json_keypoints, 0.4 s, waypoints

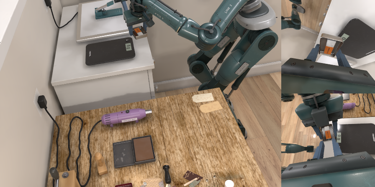R 522 141 1001, -14 64 -75, 98 22 1, 27. L 512 191 948, 9 -38 -92, 97 22 1, 54. Camera 558 1373 1628, -1 -75 -66, -98 12 -12
{"right": {"points": [538.8, 63.6, 1091.7, 499.6, 135.5, 1000.9, 545.1, 145.8, 1001.4]}, "left": {"points": [500.3, 236.6, 1058.3, 547.7, 199.0, 948.3, 475.5, 182.6, 947.7]}}

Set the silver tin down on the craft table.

{"right": {"points": [553.8, -1.6, 1111.3, 498.3, 66.7, 1020.5, 575.9, 84.3, 1021.2]}, "left": {"points": [477.5, 334.3, 1053.6, 519.9, 295.5, 943.5, 457.5, 281.3, 943.0]}}
